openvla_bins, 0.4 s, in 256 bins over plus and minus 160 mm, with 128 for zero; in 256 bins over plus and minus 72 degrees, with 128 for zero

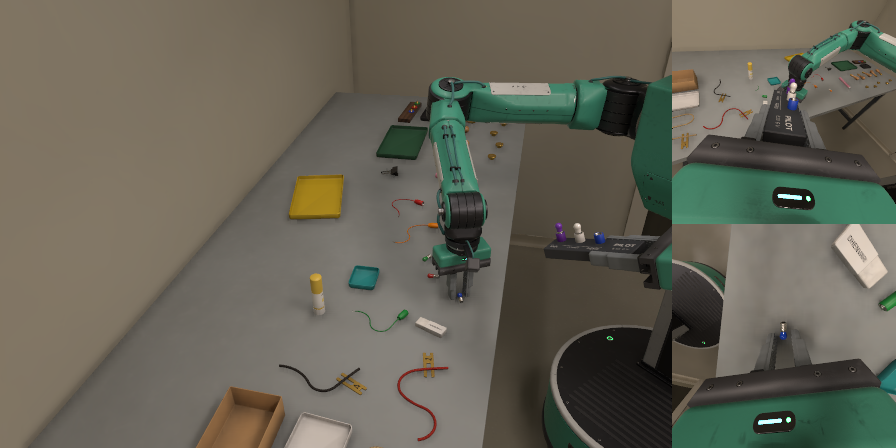R 266 146 1233, 7 83 56, -97 18 -14, 22. L 405 40 849, -60 -4 80, 74 -41 53, 43. Camera 832, -7 -83 -55

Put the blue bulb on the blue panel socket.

128 128 128 128 128 129 1 128 128 128 128 128 128 78
